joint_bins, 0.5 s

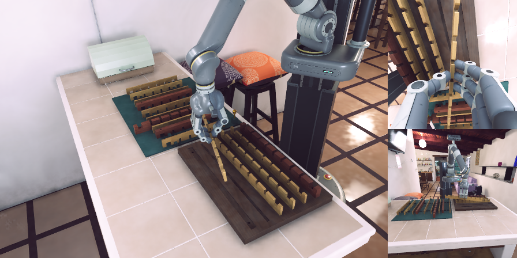R joints 32 40 14 95 -26 58 21, 594 -202 135, -5 4 -100, 65 -75 -6, 3, tips 0 -14 175, 30 12 177, 0 12 178, -30 12 178. Torso joints 863. Base. Camera 1379 244 794, -68 -45 -58, -51 86 -6

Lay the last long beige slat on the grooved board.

93 151 135 95 113 147 115 0 128 128 128 128 128 128 128 128 128 128 128 128 128 128 128 128
